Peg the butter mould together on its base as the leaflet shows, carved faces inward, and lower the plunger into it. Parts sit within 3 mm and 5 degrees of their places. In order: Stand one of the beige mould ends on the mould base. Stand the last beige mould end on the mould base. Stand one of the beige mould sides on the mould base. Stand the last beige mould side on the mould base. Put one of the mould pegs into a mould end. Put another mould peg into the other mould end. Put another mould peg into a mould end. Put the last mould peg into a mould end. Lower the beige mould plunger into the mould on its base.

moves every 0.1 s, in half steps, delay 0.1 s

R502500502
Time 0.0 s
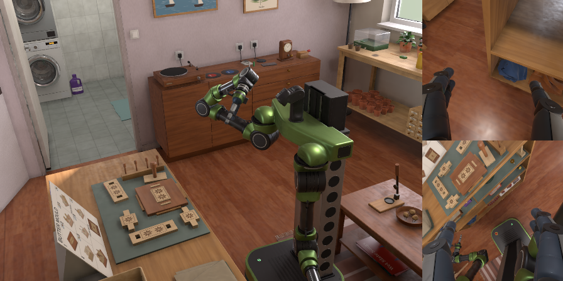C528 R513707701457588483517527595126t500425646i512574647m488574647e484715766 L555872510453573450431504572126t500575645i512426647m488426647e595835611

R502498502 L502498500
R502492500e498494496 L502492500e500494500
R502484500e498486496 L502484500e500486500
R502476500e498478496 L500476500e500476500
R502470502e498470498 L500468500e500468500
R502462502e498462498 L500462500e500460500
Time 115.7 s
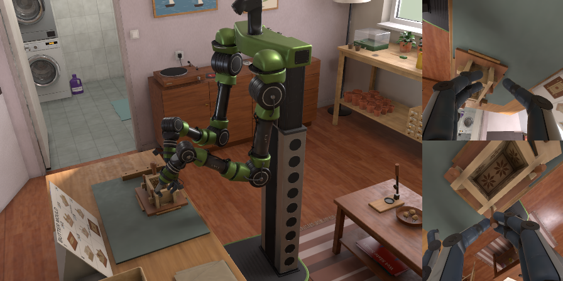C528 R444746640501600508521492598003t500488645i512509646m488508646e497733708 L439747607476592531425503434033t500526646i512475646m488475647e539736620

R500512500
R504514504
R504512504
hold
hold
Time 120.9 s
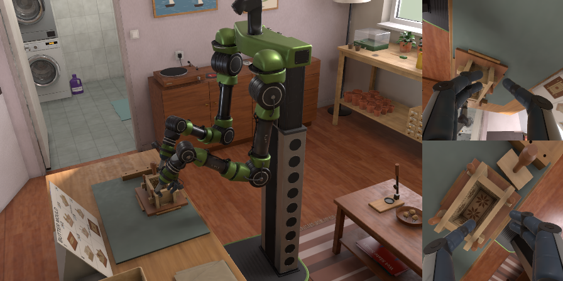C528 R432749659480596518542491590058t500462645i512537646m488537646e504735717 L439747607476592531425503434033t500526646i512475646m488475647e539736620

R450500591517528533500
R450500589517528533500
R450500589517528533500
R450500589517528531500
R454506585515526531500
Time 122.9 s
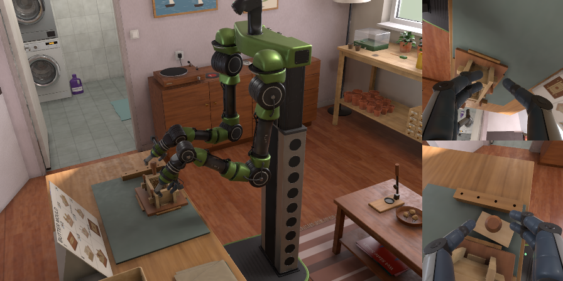C528 R413756692457577548573498568059t500462645i512537646m488537646e515737728 L439747607476592531425503434033t500526646i512475646m488475647e539736620

R502538500
R502530500t500505500i500495500m500495500
R502516500t500504500i500495500m500495500
Rt500504500m500495500
Rt500504500i500495500m500495500
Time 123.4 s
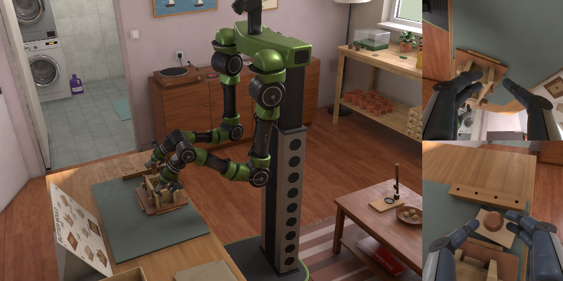C528 R413762692458577549574498568044t500469645i512530646m488530646e516737729 L439747607476592531425503434033t500526646i512475646m488475647e539736620

Rt500504500i500496500m500495500
Rt500504500i500496500m500495500
Rt500504500i500496500m500495500
Rt500504500i500496500m500495500
Rt500504500i500496500m500495500
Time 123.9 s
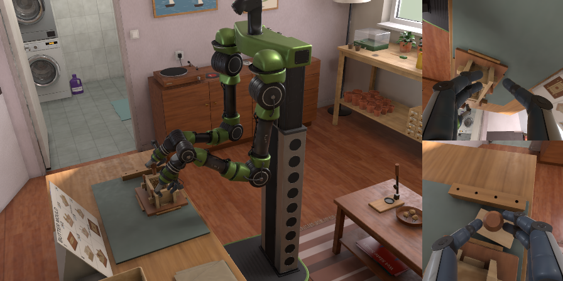C528 R413762692458577548574498568033t500474645i512524646m488523646e516737729 L439747607476592531425503434033t500526646i512475646m488475647e539736620

Rt500504500i500496500m500495500
Rt500505499i500497499m500496499
Rt500516494i500488496m500488496
R502500502t500526488i500480492m500480492
Rt500528487i500478492m500478491
R502496502i500478492m500477491
R502478502
R502454500
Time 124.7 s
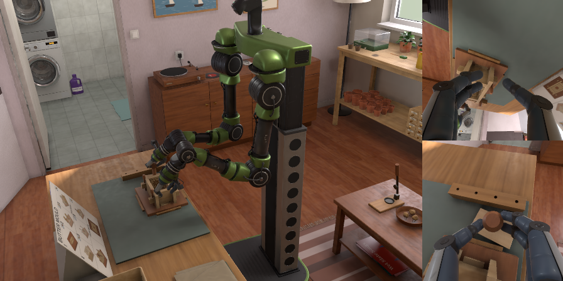C528 R413762692458577548573498568026t500478644i512521646m488520646e516737729 L439747607476592531425503434033t500526646i512475646m488475647e539736620

R505424493498492500500
R508402483496484498500
R513390471495472494500
R517388462495464492500
R520402458495456492500
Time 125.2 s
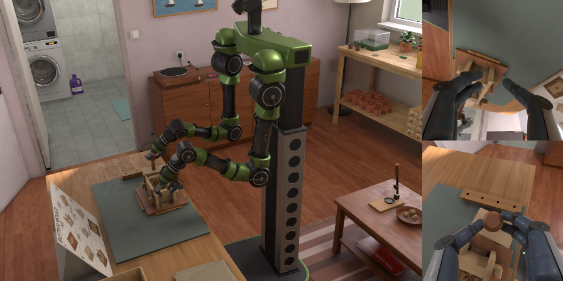C528 R414747689455578543568498574025t500478644i512521646m488520646e514737727 L439747607476592531425503434033t500526646i512475646m488475647e539736620

R520418458497454492500
R518434460499452494500
R517444462500452496500
R517452464500452500500
R517458466502454500500
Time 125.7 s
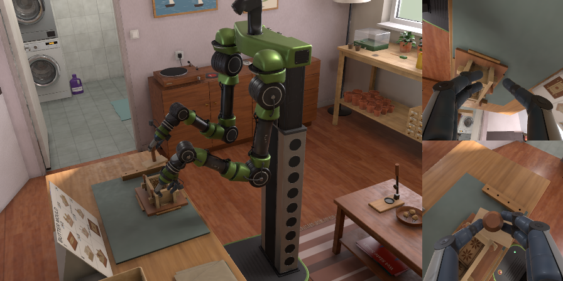C528 R417730680447581525539497592025t500478644i512521646m488520646e509736723 L439747607476592531425503434033t500526646i512475646m488475647e539736620

R517464466502454502500
R517470466502454502500
R515476466500452504500
R515480468500452504500
R515484470500452504500
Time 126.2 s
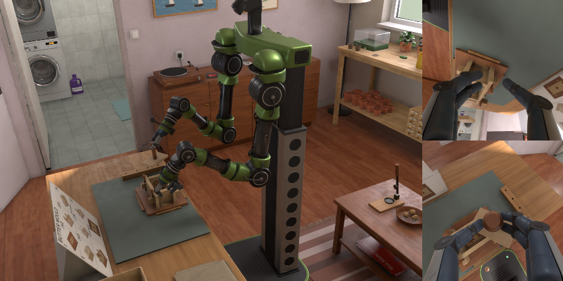C528 R420723672440580507505495600025t500478644i512521646m488520646e506736722 L439747607476592531425503434033t500526646i512475646m488475647e539736620

R515488470500454504500
R515492470500454504500
R513496471501454506500
R513498471499452506500
R513502471497452506500
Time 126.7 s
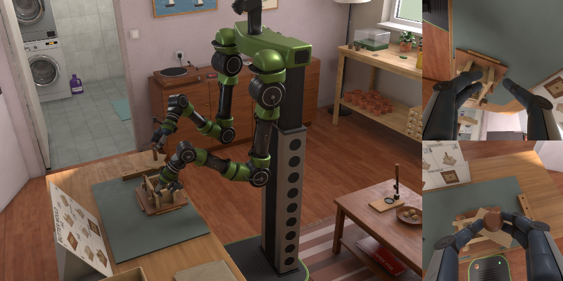C528 R423720665439578486471494595025t500478644i512521646m488520646e505736722 L439747607476592531425503434033t500526646i512475646m488475647e539736620

R513506471496452504500
R514510473494454505500
R514516473492454505500
R512524473492456503500
R512540475492458503500
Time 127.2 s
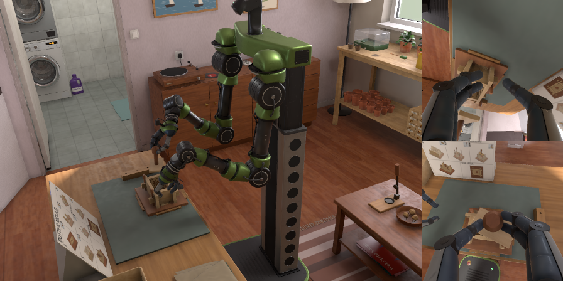C528 R426722658445574463440495580025t500479644i512521646m488520646e504736722 L439747607476592531425503434033t500526646i512475646m488475647e539736620

R508554479492464501500
R507564487
R505562493498490500500
R504544500
hold
